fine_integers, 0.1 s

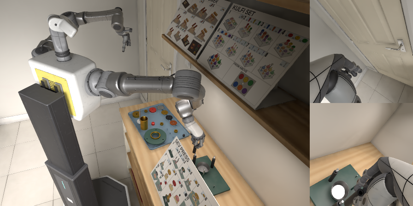R 275 -642 201, 0 0 -100, -38 -93 0, 8, tips 16 36 134, 26 61 136, 6 60 135, -11 47 60. L 661 82 488, 0 0 -100, -94 -35 0, 104, tips 9 10 133, 25 -112 135, 6 -113 135, -11 -113 131. Base. Camera -555 -843 1083, 70 39 -59, 49 -87 1
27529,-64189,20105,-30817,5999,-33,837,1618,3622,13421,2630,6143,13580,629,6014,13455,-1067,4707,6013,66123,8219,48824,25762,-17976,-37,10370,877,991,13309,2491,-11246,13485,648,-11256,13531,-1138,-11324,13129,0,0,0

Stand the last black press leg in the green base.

24226,-68648,20884,-30486,7470,-16,0,1720,5024,13011,2359,5031,13172,623,5680,13315,-1067,4714,6015,66103,8182,48845,25764,-17975,-33,10370,877,991,13309,2492,-11246,13485,648,-11256,13531,-1139,-11323,13129,-1,2,2
